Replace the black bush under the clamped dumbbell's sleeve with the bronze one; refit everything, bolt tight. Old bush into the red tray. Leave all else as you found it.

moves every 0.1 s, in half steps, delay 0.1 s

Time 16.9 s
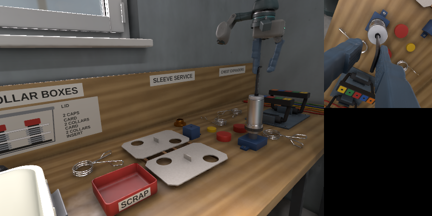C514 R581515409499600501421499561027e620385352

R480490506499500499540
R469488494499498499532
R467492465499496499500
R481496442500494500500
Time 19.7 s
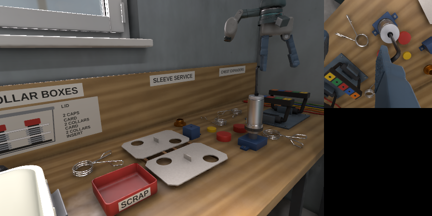C514 R586513412500600499405500530072e622385354

R450498493503492500500
R455496463501492501500
R467496442501492501500
R486496432500492500500
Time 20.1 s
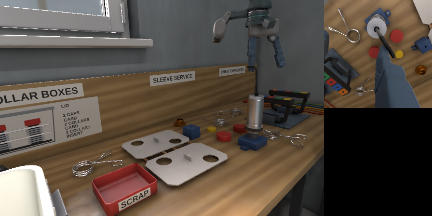C514 R577513410500600500403500525072e618385352

R507496434500492500500
R527496450500494500500
R545498472499494501500
R550498501499492501500
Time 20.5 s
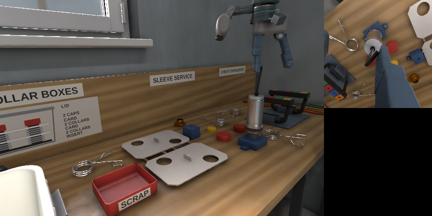C514 R580513398500600500402500519072e622382345

R547498530500492500500
R534498537500494500500
R518498521
hold
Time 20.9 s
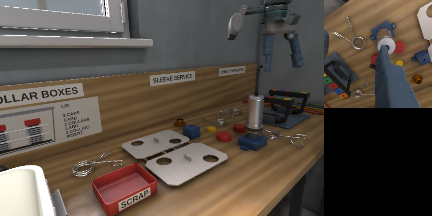C514 R587513404499600500401499515072e625382347

hold
hold
R499498527500496500500
R493498555500494500500
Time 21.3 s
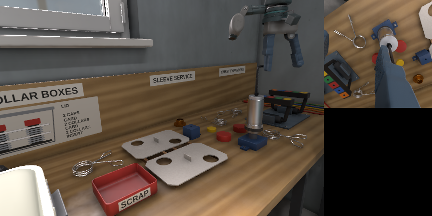C514 R587513404500600500401500514072e624383348

R479498561500492500500
R465498541501492499500
R455496509501492499500
R455496480500492500500
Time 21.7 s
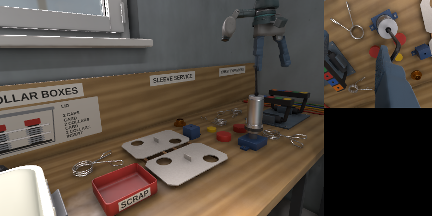C514 R582513415500600500400500509072e620386355

R464496453501492501500
R479496436501492501500
R501496431501492501500
R521498436499494501500
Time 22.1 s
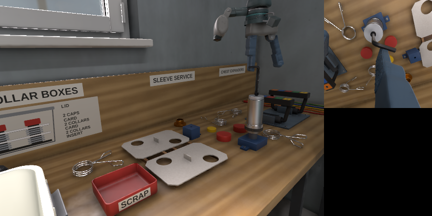C514 R576513406500600500400500503072e619384349

R539498457499494501500
R548496483500492500500
R547496515500492500500
R540498539499492499500
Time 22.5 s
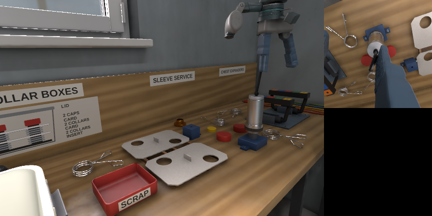C514 R583512399500600500400500497072e624381345

R520498559499492499500
R500498568500492500500
R478498559500492500500
R462498541501492499500
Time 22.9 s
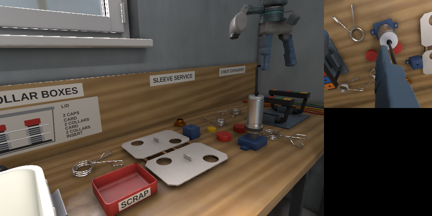C514 R586512411500600499400500492072e622385353

R452498511503492500500
R453496485503494500500
R467496456501494501500
R483496438500492500500
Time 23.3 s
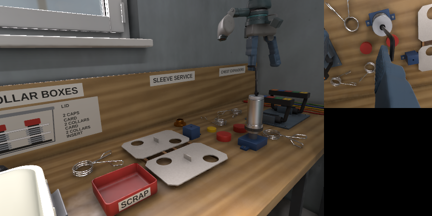C514 R577512413501600500401501487072e618386353

R505496429500492500500
R525496435500492500500
R541496456499492501500
R549498481499492501500
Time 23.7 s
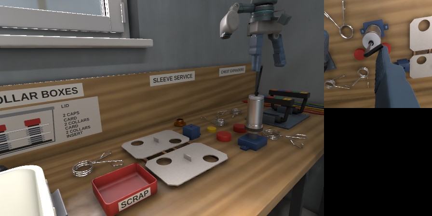C514 R579512400500600500402501480072e622382345

R548498514500492500500
R537498537500492500500
R516498558500494500500
R496498566500494500500
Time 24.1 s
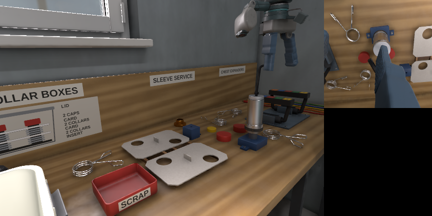C514 R587512404499600500403499475072e625382348

R473498558501492499500
R462494541501492499460
R473478518500496500460
R492462500500500500478
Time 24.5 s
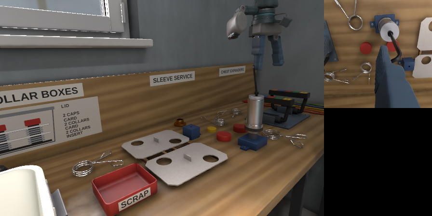C514 R582512415500600500405500470072e621386354

R491462480501510501500
R477474466501520501500
R466488461500524500500
R467492465499522499500
